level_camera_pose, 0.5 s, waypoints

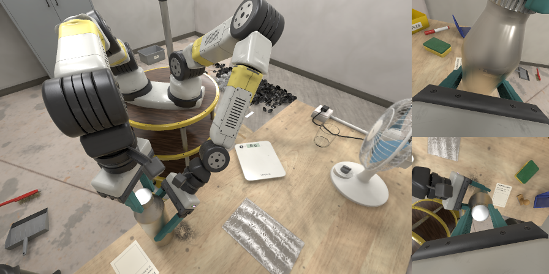R -147 401 195, 0 100 0, -29 0 -96, 41. L -156 552 190, -66 58 -48, -59 0 81, 77. Camera 662, -1 72 69, 100 1 0
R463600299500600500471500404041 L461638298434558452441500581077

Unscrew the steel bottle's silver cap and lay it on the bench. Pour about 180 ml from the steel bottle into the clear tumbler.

R463600299500600500471500404032 L461638298434558452441500581066
